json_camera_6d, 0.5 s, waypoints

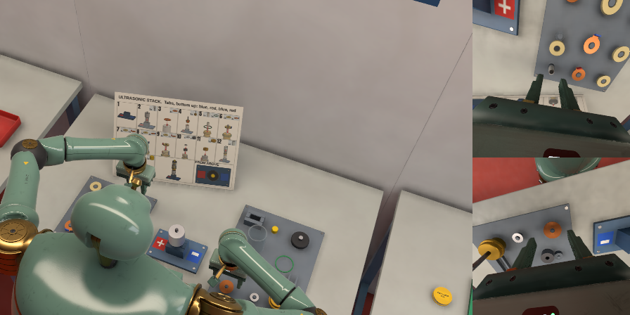R -24 362 1705, -7 61 79, -93 -32 16, 62. L -314 100 1840, -8 60 79, -94 -31 14, 32. Base. Camera 1641, 7 -60 -79
{"right": {"position": [-0.024, 0.362, 1.705], "rotation": [-0.350, 0.727, -0.591, -0.934, -0.320, 0.159], "gripper": 0.062}, "left": {"position": [-0.314, 0.100, 1.840], "rotation": [-0.329, 0.736, -0.592, -0.941, -0.307, 0.141], "gripper": 0.032}, "base": [0.000, 0.000, 0.000]}

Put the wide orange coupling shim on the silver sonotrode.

{"right": {"position": [-0.028, 0.385, 1.742], "rotation": [-0.350, 0.727, -0.591, -0.934, -0.321, 0.159], "gripper": 0.062}, "left": {"position": [-0.314, 0.100, 1.840], "rotation": [-0.329, 0.736, -0.592, -0.941, -0.307, 0.141], "gripper": 0.032}, "base": [0.000, 0.000, 0.000]}
